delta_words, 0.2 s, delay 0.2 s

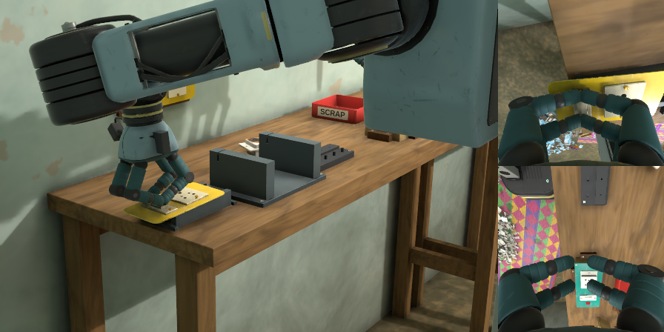R 265 290 1483, 0 100 0, -79 0 62, 14, tips 19 -15 109, 19 15 109, -19 15 109, -19 -15 110. L -138 408 1060, 11 99 -5, 74 -5 67, 0, tips 19 5 109, 19 -7 108, -19 -5 108, -19 5 108. Base. Camera 434, 0 31 95, 100 0 0

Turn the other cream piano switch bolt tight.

R right 0 tipaway 0 close 1t500500500i500500500m500500500r500500500 L left 4 down 1 near 3 tipaway 1 cw 15t500489491i500517485m500515486r500485486 B500500500
